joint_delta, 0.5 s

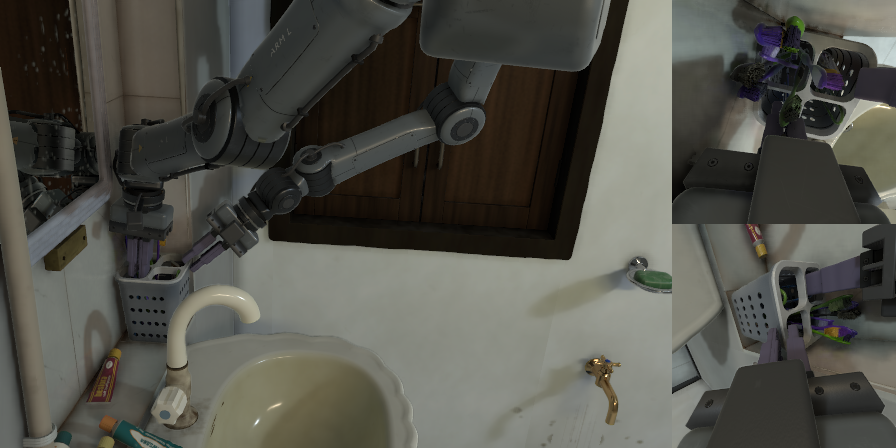R joints 15 22 -47 74 -14 -15 -51, 533 -52 137, 59 52 -62, 60 24 76, 12. L joints 39 -7 -31 38 -24 -68 -15, 585 32 144, 12 4 -99, -92 -37 -13, 7. Torso joints 759. Base. Camera -110 777 642, 36 -85 -38, -91 -41 5

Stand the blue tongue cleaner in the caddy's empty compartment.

R500499500499501502500497 L460514501602475439531501 B500500500
